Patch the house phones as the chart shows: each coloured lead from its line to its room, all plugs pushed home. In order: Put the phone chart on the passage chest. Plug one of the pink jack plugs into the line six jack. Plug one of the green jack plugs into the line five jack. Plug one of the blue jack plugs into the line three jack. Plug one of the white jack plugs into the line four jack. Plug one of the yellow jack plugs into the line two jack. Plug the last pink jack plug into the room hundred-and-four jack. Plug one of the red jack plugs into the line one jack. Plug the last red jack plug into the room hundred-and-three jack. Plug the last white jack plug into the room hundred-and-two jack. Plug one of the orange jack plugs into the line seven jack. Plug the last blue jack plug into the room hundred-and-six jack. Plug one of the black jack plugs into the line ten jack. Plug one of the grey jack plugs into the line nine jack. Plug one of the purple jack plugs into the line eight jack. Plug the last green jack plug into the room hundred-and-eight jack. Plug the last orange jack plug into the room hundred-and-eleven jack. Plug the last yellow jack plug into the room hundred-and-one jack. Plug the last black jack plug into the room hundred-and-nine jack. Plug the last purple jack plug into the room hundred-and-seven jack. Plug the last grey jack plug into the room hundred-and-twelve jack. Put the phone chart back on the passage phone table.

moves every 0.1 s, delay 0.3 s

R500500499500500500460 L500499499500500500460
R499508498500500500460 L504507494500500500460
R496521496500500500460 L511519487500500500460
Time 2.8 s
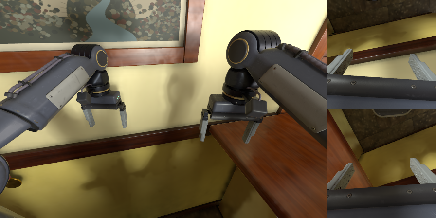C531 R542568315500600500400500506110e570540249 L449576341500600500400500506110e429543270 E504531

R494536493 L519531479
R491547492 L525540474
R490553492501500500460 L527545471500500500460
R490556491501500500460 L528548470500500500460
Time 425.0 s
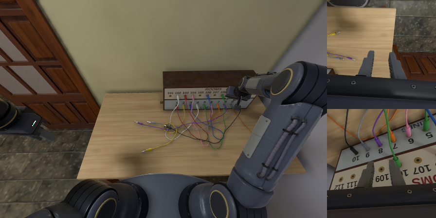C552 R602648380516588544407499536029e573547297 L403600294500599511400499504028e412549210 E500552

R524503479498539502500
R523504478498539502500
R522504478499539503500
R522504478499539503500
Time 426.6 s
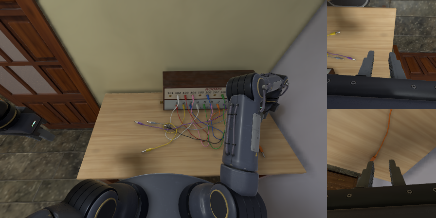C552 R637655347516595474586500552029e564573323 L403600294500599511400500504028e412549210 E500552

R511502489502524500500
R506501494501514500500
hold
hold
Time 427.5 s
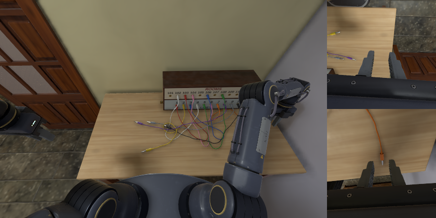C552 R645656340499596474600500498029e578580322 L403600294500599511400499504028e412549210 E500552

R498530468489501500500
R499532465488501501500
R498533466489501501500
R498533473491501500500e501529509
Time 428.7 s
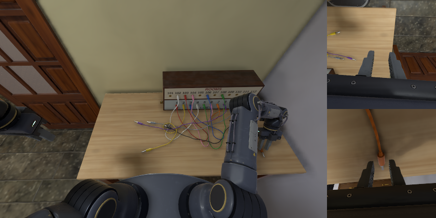C552 R644690319498586450600500495029e579602328 L403600294500599511400499504028e412549210 E500552

R500499499500500500472
hold
hold
hold
hold
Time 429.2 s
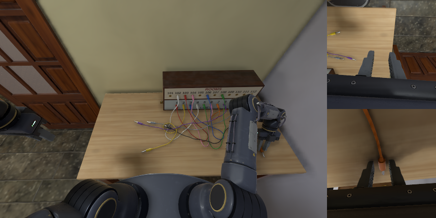C552 R644691319498586450600500495029e580602328 L403600294500599511400499504028e412549210 E500552

hold
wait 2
R500485499
R500471500501499500500
R500460503501492500500
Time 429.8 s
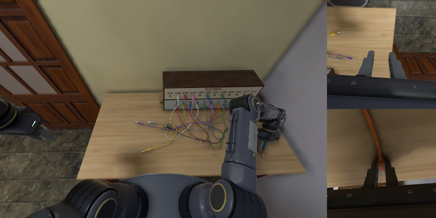C552 R644691319498586450600500495013e580602328 L403600294500599511400499504028e412549210 E500552

R499459507500484500500
R499467514499473500500
R499480519499465500500
R499487521500461500500
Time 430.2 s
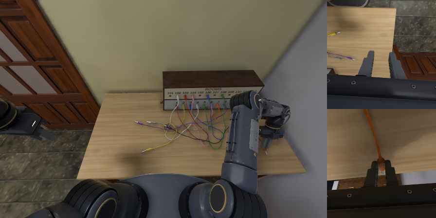C552 R644679320501587451600500503013e575592328 L403600294500599511400499504028e411549210 E500552

R498488522500460500500e469479498
R498488523500460499500e472478496
R498488524500459499500e477475492
R498487524501459500500e485471488
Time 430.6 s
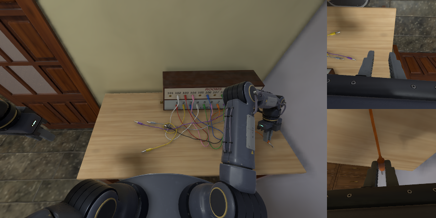C552 R644671328524587457587500550013e563583327 L403600294500599511400499504028e412549210 E500552

R497488524500460500500e491470485
R496488524500460500500e499469482
R495488525500460500500
R495488525500460500500
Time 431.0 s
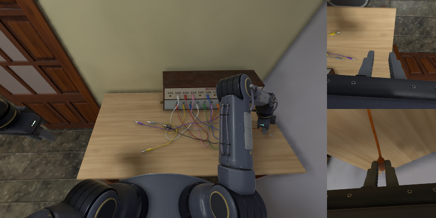C552 R643666336543587474552500586013e557574325 L403600294500599511400499504028e412549210 E500552

R494488525500460500500
R494489524500459500500
R493489524500460500500
R492489524500461501500
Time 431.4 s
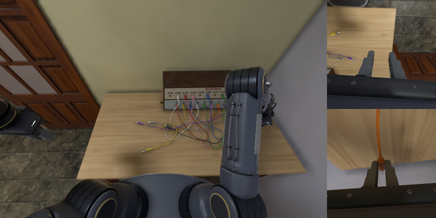C552 R641661348550586505490500600013e561559313 L403600294500599511400500504028e412549210 E500552

R491489523500460501500
R491488523501460500500
R491487522501460500500
R490487522500460500500
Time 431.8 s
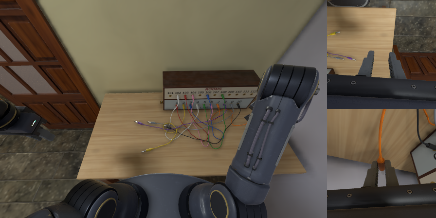C552 R638658358541587528444501583013e573552303 L403600294500599511400500504028e412549210 E500552

R490488522500461501500
R491492524500465501500
R492497526501470501500
R493504526501481501500
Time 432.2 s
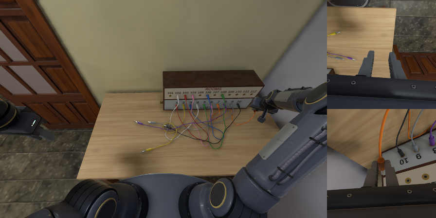C552 R634653367520587546408501538013e593552288 L403600294500599511400500504028e412549210 E500552

R496508523
R498507514
R499503505
R500499499500500499500
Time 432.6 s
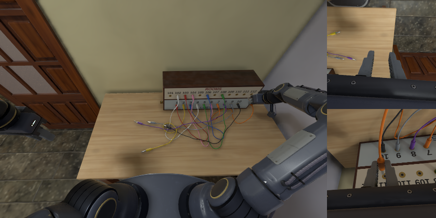C552 R630652379498586550400500497013e605562289 L403600294500599511400500504028e411549210 E500552

hold
hold
R499500502
R499500506
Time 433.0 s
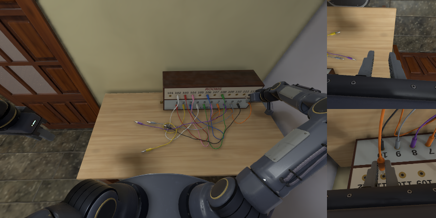C552 R630653382499586550400500497013e604563290 L403600294500599511400499504028e412549210 E500552

R499500508
R499499507
R499499506
R499499505
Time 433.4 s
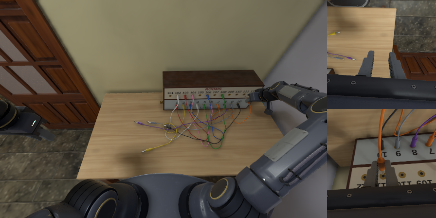C552 R630654384499586550400500497013e604564292 L403600294500599511400499504028e412549210 E500552

R500499504
R500498504
hold
hold
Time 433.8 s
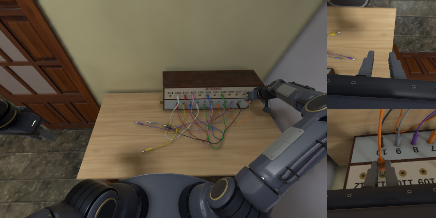C552 R630654386499587550400500497013e604565293 L403600294500599511400499504028e412549210 E500552

R500499499
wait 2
R500499503
R499499507
R499499510
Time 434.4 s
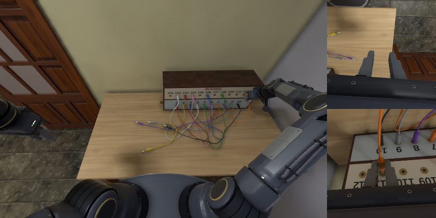C552 R630654387499586550400500497013e604566294 L403600294500599511400499504028e412549210 E500552

R499499512
R499499512
R499499512
R500499514
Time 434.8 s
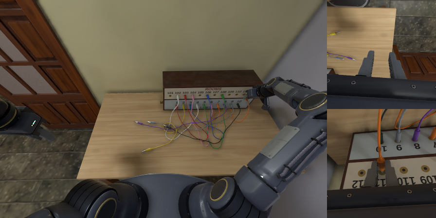C552 R630654390499587550400500497013e604567296 L403600294500599511400499504028e412549210 E500552

R500498516
R499498517
R499498513
hold
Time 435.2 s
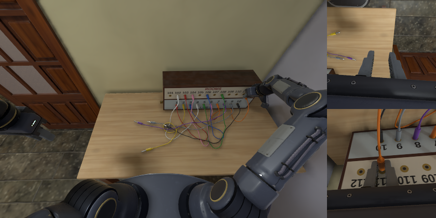C552 R630654393498587548400500497013e603569299 L403600294500599511400499504028e412549211 E500552

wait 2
R500498506
R500498502
R500498500
R500498499502500500516
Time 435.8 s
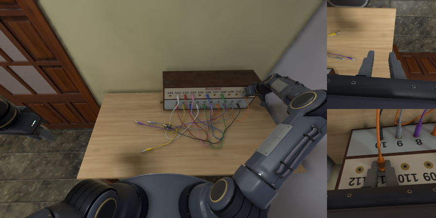C552 R630654394499588548400500497013e603570301 L403600294500599511400499504028e412549211 E500552

hold
hold
hold
hold
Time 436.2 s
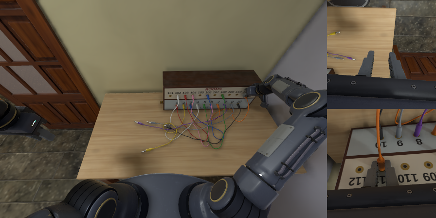C552 R630654393499587549400500497013e603569299 L403600294500599511400499504028e412549210 E500552

hold
hold
hold
hold
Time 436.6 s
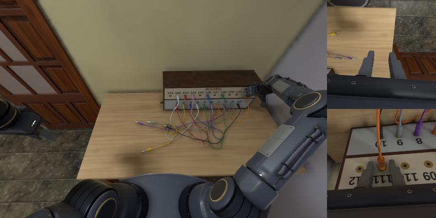C552 R630653393499587550400500497029e603569299 L403600294500599511400499504028e412549210 E500552

hold
R499499498
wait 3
R498490490
R494481480500499500500
R484477473500497500500
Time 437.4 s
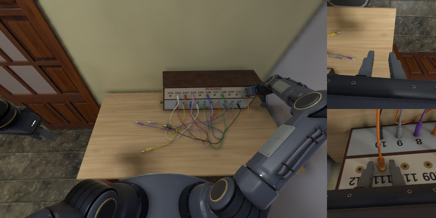C552 R630653393499587550400500497029e603569298 L403600294500599511400499504028e412549210 E500552

R470482470499494500500
R455489468497490500500
R446494468496486500500
R441498467495481500500
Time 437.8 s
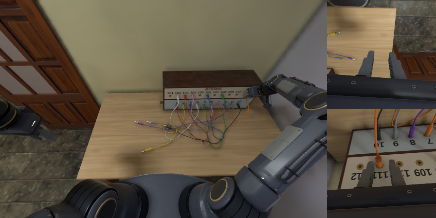C552 R627648387498586550400500495029e602562292 L403600294500599511400499504028e411549210 E500552

R440499467494478499500
R439500466494475498500
R441500466494473498500
R440500466494472497500
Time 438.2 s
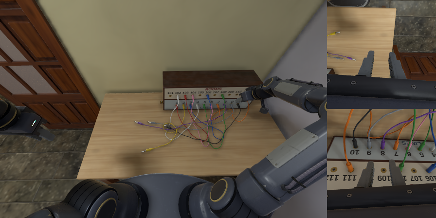C552 R607645374490589545403500477029e597552283 L403600294500599511400499504028e412549210 E500552

R442501467494473496500
R441504466495474496500
R443508467495475496493
R447517469496479497500
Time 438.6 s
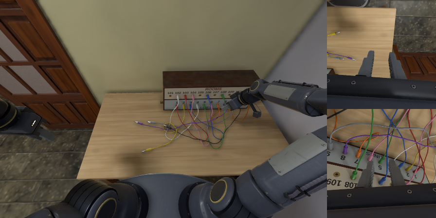C552 R583645360479592532418501443029e593546278 L403600294500599511400499504028e412549210 E500552

R450528471497483497500
R456536474498488498500
R461540477499491498500
R471533483499494499500
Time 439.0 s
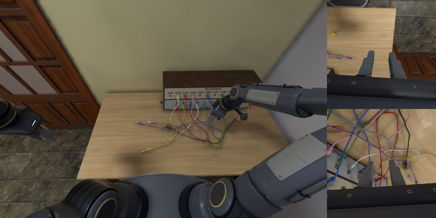C552 R557650346476596516444500417022e588544280 L403600294500599511400499504028e412549210 E500552

R479524488500496500500
R490512493500498500500
R496505496
hold
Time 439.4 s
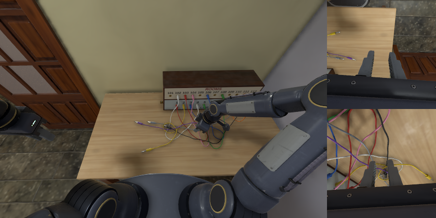C552 R543664338477597512454500411022e584547289 L403600294500599511400499504028e412549210 E500552

R501499500
R500501500
R495509502500501500500
R489520504500502500500
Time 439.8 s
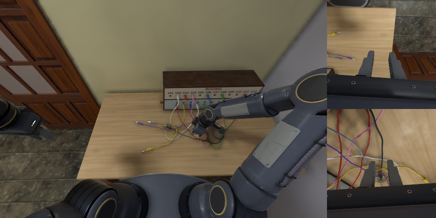C552 R541668336477597511456500410022e583548293 L403600294500599511400500504028e412549210 E500552

R485528505500502500500
R486530504500502500500
R490527503
R495523501501501500500
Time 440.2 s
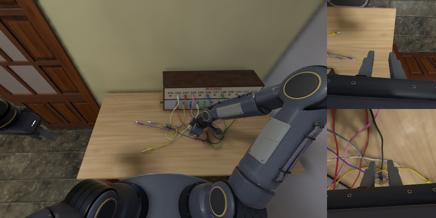C552 R538673338477597512454500411022e580550297 L403600294500599511400499504028e412549210 E500552

R498520500
R500518499
R501511499
hold
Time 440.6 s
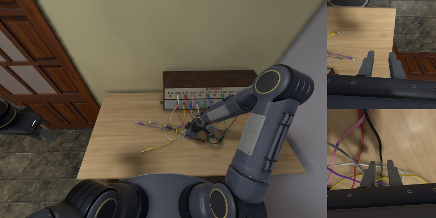C552 R534685339477597512453500412022e572558310 L403600294500599511400499504028e412549210 E500552

R501499499
R500500499500500500478
R500500499
hold
hold
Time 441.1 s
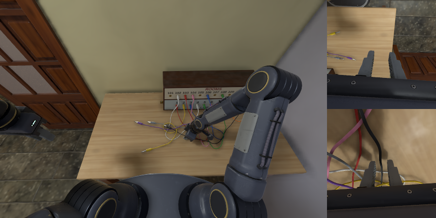C552 R534688339477597513453500412022e571560312 L403600294500599511400500504028e412549210 E500552

hold
hold
hold
hold
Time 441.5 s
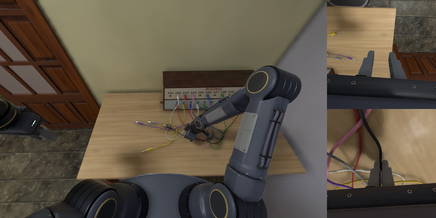C552 R534688339477597512453500412003e571560312 L403600294500599511400500504028e412549210 E500552

hold
hold
R501500500
hold
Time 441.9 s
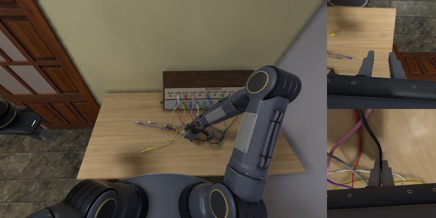C552 R534688339477597512453500412003e571560312 L403600294500599511400500504028e412549210 E500552

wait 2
R506490495
R512480491
R517474487
R518474486
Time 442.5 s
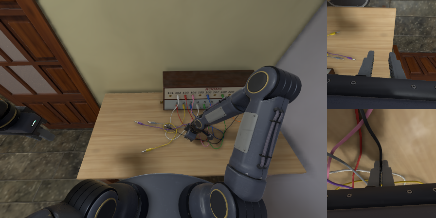C552 R534688339477597512453500412003e572559311 L403600294500599511400500504028e412549210 E500552

R520475485
R522477484
R524480482
R524481481
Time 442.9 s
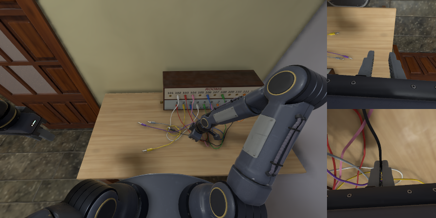C552 R541678334477597513453500412003e581551299 L403600294500599511400500504028e412549210 E500552

R523483481
R519487484
R512492490
hold
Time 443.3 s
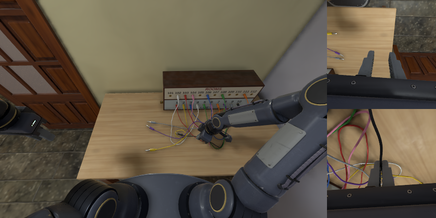C552 R549671328477597513453500412003e587547288 L403600294500599511400500504028e412549210 E500552

hold
hold
hold
L511507502501497500500
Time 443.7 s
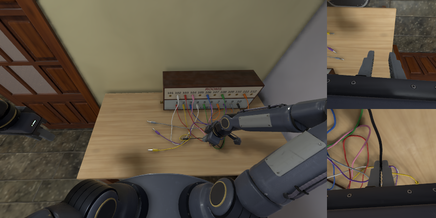C552 R554667324477597512453500412003e590545280 L403600294500599511400500504028e412549210 E500552

L524516506502493500500
L538525510503488500500
L547530512504484500500
L552533513506480501500
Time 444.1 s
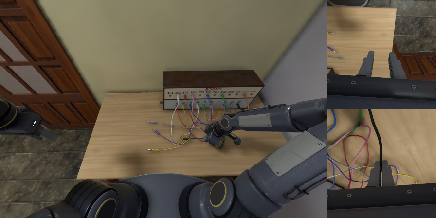C552 R554667324477597512453500412003e590545280 L405601294500599511400500502028e412549210 E500552

L553532514507476501500
L553530514508473502500
L551528514508471502500
L547525513508470503500
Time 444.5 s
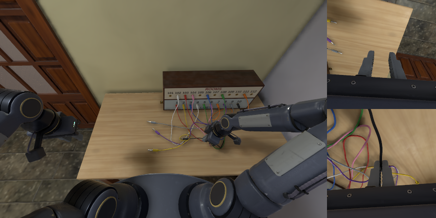C552 R554667324477597512453500412003e590545280 L422612299496599516402499481028e414546213 E500552

L543522512507472503500
L542521511507473504500
L543522510506472504500
L543522510505472505500e532497591
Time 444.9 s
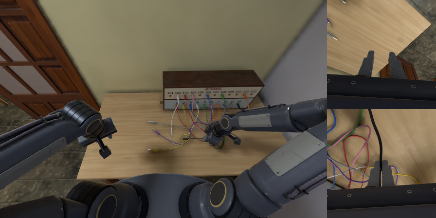C552 R554667324477597512453500412003e590545280 L445625306481596522420499440028e418536236 E500552

L545525510505471505500e552503585
L548530510505471506500e568511579
L548536510504473506500
L546542509502478505500
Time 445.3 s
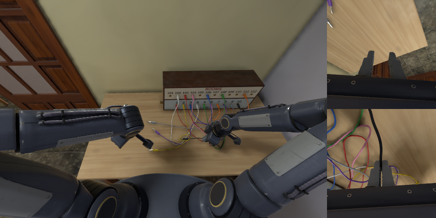C552 R554667324477597512453500412003e590545280 L460633310468593520445499416028e425534264 E500552

L543547508501483504500
L539548507501487503500e566532528
L532543506501491502500e562526510
L523532505501494501500e550518497
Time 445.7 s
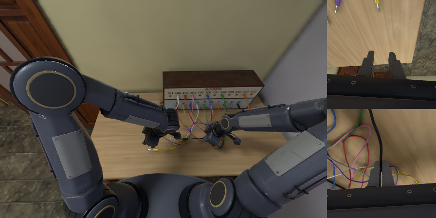C552 R554668324477597512453500412003e589545280 L479648314454588509480500402028e453541293 E500552

L513518503e529510495
R499499499 L504506501e510503498
Le501499500
hold
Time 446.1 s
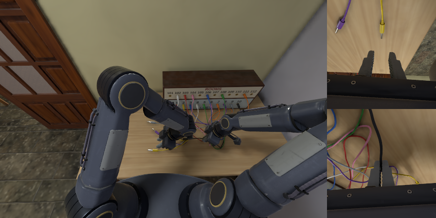C552 R554667324477597512453500412003e589545279 L493665317449586503494500400028e478552300 E500552

hold
hold
hold
L498500499
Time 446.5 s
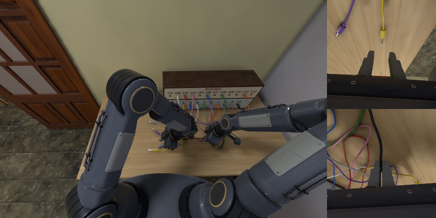C552 R554668324477597512453500412003e589545280 L494667318449586503495500400028e481553299 E500552

L497500499
hold
L499499499
hold
L498502499
L494512499500499500500e510504497
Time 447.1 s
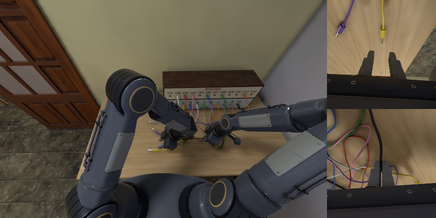C552 R554667324477597512453500412003e589545280 L494667318449586503495500400028e481553299 E500552

L489524500e520508495
L486533500500499499500e527514496
L485537500500499499500e529518498
L488533499e527519498
L493527499500499500500e524518497
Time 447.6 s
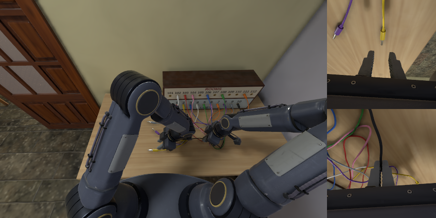C552 R554667324477597512453500412003e590545279 L492672318449586502496500400028e485555298 E500552

L497522499e521517497
L499518500e518515496
L499510500
hold
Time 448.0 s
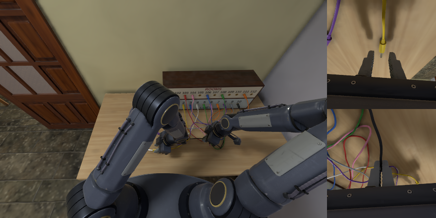C552 R554667324477597512453500412003e589545280 L487686318450586501497500400028e496562298 E500552

hold
L499499499501500500472
hold
hold
hold
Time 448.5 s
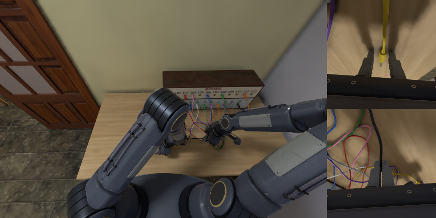C552 R554667324477597512453500412003e589545279 L487691318450586501498500400028e501566296 E500552

hold
hold
hold
hold
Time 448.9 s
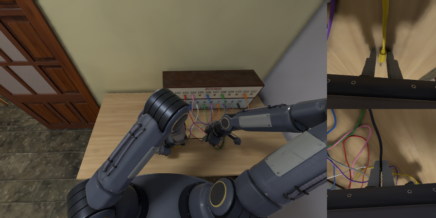C552 R554667324477597512453500412003e589545279 L487691318449586502498501400013e501566296 E500552

L499487499e499490492
L500473500500501499500e494479485
L502462503500504499500
L503460510499509500500
